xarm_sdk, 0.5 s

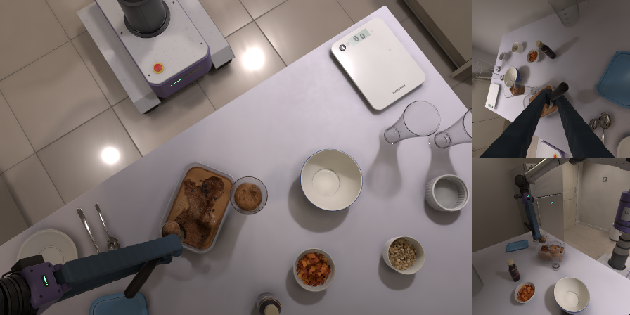R 903 -313 150, 15 53 -84, 3 -85 -53, 8. Camera 946 -158 985, -15 9 -98, 55 84 0
arm.set_servo_cartesian([902.7, -313.2, 150.3, -147.6, -8.3, -3.2])
arm.set_gripper_position(34)

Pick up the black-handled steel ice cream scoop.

arm.set_servo_cartesian([891.7, -307.2, 145.5, -140.9, 2.1, -21.0])
arm.set_gripper_position(0)
